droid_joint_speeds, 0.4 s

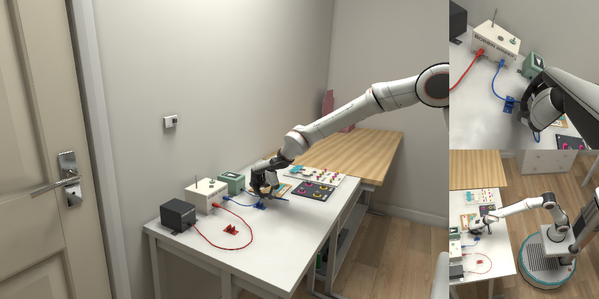R joints 3 26 98 -18 23 13, 749 -27 26, 0 1 -100, 98 -18 0, 0, tips 25 57 155, 27 73 157, 9 64 89, -14 61 79, -31 59 72. Torso joints 351. Base. Camera 209 851 528, 62 -74 -28, -77 -64 -2

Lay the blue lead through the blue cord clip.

[-0.01, 0.05, 0.03, -0.12, -0.10, 0.17, 1.00, 0.000, 0.000, 0.000, 0.000, 0.000, 0.000, 0.000, 0.000, 0.000, 0.000, 0.000, 0.000, 0.000, 0.000, 0.000, 0.000, 0.000, 0.000, 0.000]
